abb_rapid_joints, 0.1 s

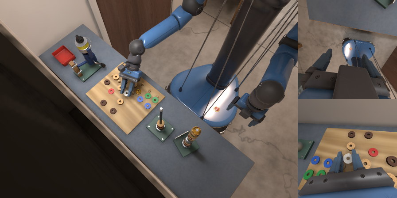R joints 11 0 85 32 -46 135, 578 -224 51, 70 26 -67, 35 -94 0, 29. L joints 5 -14 125 0 -111 -5, 338 240 125, 0 0 -100, 0 -100 0, 94. Torso joints 726. Base. Camera 759 162 892, -25 -30 -92, -70 72 -5
T_ROB_R: MoveAbsJ [10.8,-0.1,84.8,32.0,-46.0,134.5], vmax, fine, tool0;
T_ROB_R: g_MoveTo 29.0;
T_ROB_L: MoveAbsJ [5.4,-13.8,124.9,0.0,-111.1,-5.4], vmax, fine, tool0;
T_ROB_L: g_MoveTo 94.0;
Set_torso [726.0];
Set_base [0.0,0.0,0.0];

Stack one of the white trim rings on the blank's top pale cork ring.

T_ROB_R: MoveAbsJ [8.7,-0.7,91.6,29.8,-51.6,138.0], vmax, fine, tool0;
T_ROB_R: g_MoveTo 27.1;
Set_base [0.1,0.2,0.0];
